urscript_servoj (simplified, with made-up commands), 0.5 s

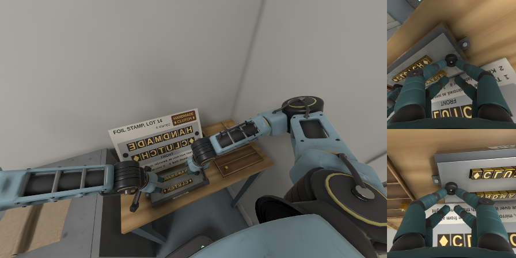R joints 85 59 -112 134 52 -74 3, 381 -191 912, 29 -5 -96, 16 99 0, 14, tips 18 -16 131, 19 15 132, -19 12 131, -19 -10 131. L joints 100 20 -122 116 -112 52 154, 397 2 911, 23 -19 -96, 64 77 0, 15, tips 19 15 131, 19 -17 131, -19 -12 131, -19 14 131. Torso joints 755. Base. Head -28 45. Camera 125 -40 1458, 62 -34 -71, -48 -88 0
right: servoj([1.4814, 1.0320, -1.9474, 2.3432, 0.9004, -1.2865, 0.0486])
right: rq_move(223)
right: set_thumb([0.018, -0.016, 0.131])
right: set_index([0.019, 0.015, 0.132])
right: set_middle([-0.019, 0.012, 0.131])
right: set_ring([-0.019, -0.010, 0.131])
left: servoj([1.7405, 0.3558, -2.1256, 2.0208, -1.9533, 0.9047, 2.6931])
left: rq_move(221)
left: set_thumb([0.019, 0.015, 0.131])
left: set_index([0.019, -0.017, 0.131])
left: set_middle([-0.019, -0.012, 0.131])
left: set_ring([-0.019, 0.014, 0.131])
set_torso([0.755])
set_base([0.000, 0.000, 0.0000])
set_head([-0.4968, 0.7846])

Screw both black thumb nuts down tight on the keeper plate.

right: servoj([1.4799, 1.0316, -1.9483, 2.3415, 0.8984, -1.2853, 0.0492])
right: rq_move(243)
right: set_thumb([0.019, -0.012, 0.129])
right: set_index([0.019, 0.007, 0.129])
right: set_middle([-0.019, 0.002, 0.128])
right: set_ring([-0.019, 0.000, 0.128])
left: servoj([1.7395, 0.3550, -2.1259, 2.0197, -1.9543, 0.9040, 2.6934])
left: rq_move(217)
left: set_thumb([0.019, 0.016, 0.131])
left: set_index([0.019, -0.017, 0.130])
left: set_middle([-0.019, -0.005, 0.131])
left: set_ring([-0.019, 0.007, 0.131])
set_base([0.000, 0.000, 0.0002])
